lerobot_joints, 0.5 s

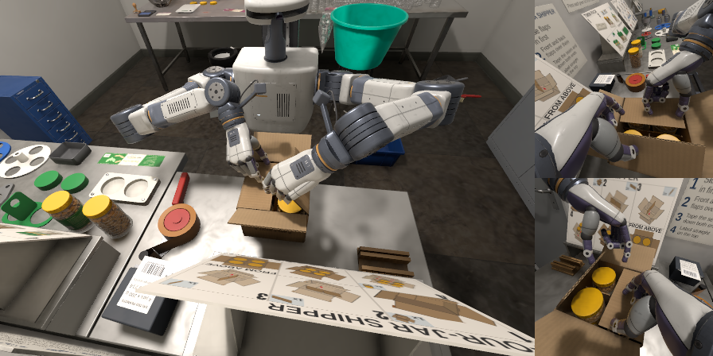R joints 93 32 -67 123 -112 84 -80, 466 22 159, -1 50 -86, 100 1 0, 32, tips 16 14 124, 15 79 125, 6 43 74, -10 40 66, -22 39 60. L joints 113 38 -93 81 133 -72 -9, 543 84 202, -30 -17 -94, -50 86 0, 43, tips 14 -6 124, 15 -84 125, 6 -44 75, -10 -40 66, -22 -39 60. Torso joints 445. Base. Camera 883 122 635, -63 -14 -76, -16 99 -5
{"right_j1.pos": 93.3, "right_j2.pos": 32.1, "right_j3.pos": -66.7, "right_j4.pos": 123.1, "right_j5.pos": -112.5, "right_j6.pos": 83.5, "right_j7.pos": -80.4, "right_grip.pos": 34, "right_thumb_x.pos": 15.6, "right_thumb_y.pos": 14.1, "right_thumb_z.pos": 124.4, "right_index_x.pos": 15.1, "right_index_y.pos": 79.3, "right_index_z.pos": 125.4, "right_middle_x.pos": 5.8, "right_middle_y.pos": 43.5, "right_middle_z.pos": 73.9, "right_ring_x.pos": -10.2, "right_ring_y.pos": 39.8, "right_ring_z.pos": 65.6, "right_little_x.pos": -21.8, "right_little_y.pos": 38.7, "right_little_z.pos": 59.5, "left_j1.pos": 113.5, "left_j2.pos": 37.9, "left_j3.pos": -92.9, "left_j4.pos": 81.0, "left_j5.pos": 132.9, "left_j6.pos": -72.1, "left_j7.pos": -9.3, "left_grip.pos": 44, "left_thumb_x.pos": 13.9, "left_thumb_y.pos": -6.2, "left_thumb_z.pos": 124.2, "left_index_x.pos": 15.4, "left_index_y.pos": -83.9, "left_index_z.pos": 125.4, "left_middle_x.pos": 6.1, "left_middle_y.pos": -43.5, "left_middle_z.pos": 74.7, "left_ring_x.pos": -9.8, "left_ring_y.pos": -40.3, "left_ring_z.pos": 66.3, "left_little_x.pos": -21.5, "left_little_y.pos": -39.4, "left_little_z.pos": 59.9, "t1.pos": 445.5, "forward.pos": 0.0, "left.pos": 0.0, "turn_left.pos": 0.0}

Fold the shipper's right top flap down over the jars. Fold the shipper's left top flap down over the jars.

{"right_j1.pos": 95.3, "right_j2.pos": 31.3, "right_j3.pos": -64.8, "right_j4.pos": 121.5, "right_j5.pos": -109.9, "right_j6.pos": 85.2, "right_j7.pos": -81.1, "right_grip.pos": 34, "right_thumb_x.pos": 15.2, "right_thumb_y.pos": 13.9, "right_thumb_z.pos": 124.4, "right_index_x.pos": 14.9, "right_index_y.pos": 78.7, "right_index_z.pos": 125.6, "right_middle_x.pos": 5.8, "right_middle_y.pos": 43.5, "right_middle_z.pos": 73.9, "right_ring_x.pos": -10.3, "right_ring_y.pos": 39.8, "right_ring_z.pos": 65.6, "right_little_x.pos": -21.5, "right_little_y.pos": 38.6, "right_little_z.pos": 59.5, "left_j1.pos": 109.6, "left_j2.pos": 37.7, "left_j3.pos": -94.2, "left_j4.pos": 85.4, "left_j5.pos": 129.9, "left_j6.pos": -65.7, "left_j7.pos": -8.1, "left_grip.pos": 38, "left_thumb_x.pos": 15.9, "left_thumb_y.pos": -12.6, "left_thumb_z.pos": 124.1, "left_index_x.pos": 15.6, "left_index_y.pos": -84.1, "left_index_z.pos": 125.3, "left_middle_x.pos": 6.1, "left_middle_y.pos": -43.5, "left_middle_z.pos": 75.0, "left_ring_x.pos": -9.8, "left_ring_y.pos": -40.3, "left_ring_z.pos": 66.6, "left_little_x.pos": -21.2, "left_little_y.pos": -39.7, "left_little_z.pos": 59.6, "t1.pos": 446.3, "forward.pos": 0.0, "left.pos": -0.1, "turn_left.pos": 0.0}
